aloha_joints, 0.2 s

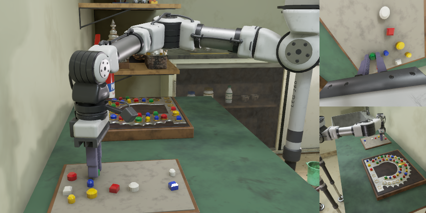R joints 37 96 -98 96 95 -81 72, 765 96 35, 0 0 -100, 24 97 0, 19. Torso joints 596. Base. Camera 743 753 364, -17 -94 -28, -98 18 1
[0.648, 1.679, -1.713, 1.680, 1.660, -1.418, 1.265, 0.18, 0.596, 0.000, 0.000, 0.000]

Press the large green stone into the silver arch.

[0.673, 1.712, -1.663, 1.691, 1.697, -1.462, 1.252, 0.00, 0.596, 0.000, 0.000, 0.000]
